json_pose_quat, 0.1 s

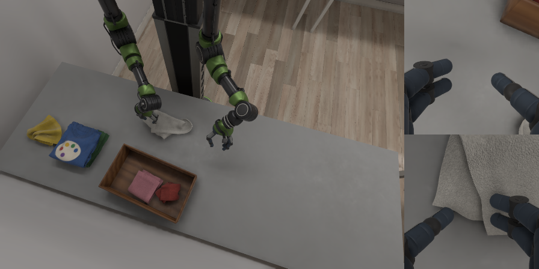R 349 -59 831, 0 0 -100, -5 100 0, 38, tips 0 -28 145, 12 27 146, -12 27 146. L 428 366 968, 42 0 -91, 17 -98 7, 42, tips 0 30 146, 12 -29 146, -12 -29 147. Base. Camera 698 362 1835, -33 -9 -94, -29 96 1
{"right": {"position": [0.349, -0.059, 0.831], "rotation": [0.002, 0.027, -1.000, -0.002], "gripper": 0.038, "thumb": [0.000, -0.028, 0.145], "index": [0.012, 0.027, 0.146], "middle": [-0.012, 0.027, 0.146]}, "left": {"position": [0.428, 0.366, 0.968], "rotation": [0.019, 0.972, 0.090, 0.216], "gripper": 0.042, "thumb": [0.000, 0.030, 0.146], "index": [0.012, -0.029, 0.146], "middle": [-0.012, -0.029, 0.147]}, "base": [0.000, 0.000, 0.000]}

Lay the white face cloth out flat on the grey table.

{"right": {"position": [0.354, -0.070, 0.825], "rotation": [0.002, 0.019, -1.000, -0.001], "gripper": 0.041, "thumb": [0.000, -0.030, 0.146], "index": [0.012, 0.028, 0.147], "middle": [-0.012, 0.029, 0.147]}, "left": {"index": [0.012, -0.029, 0.147]}}
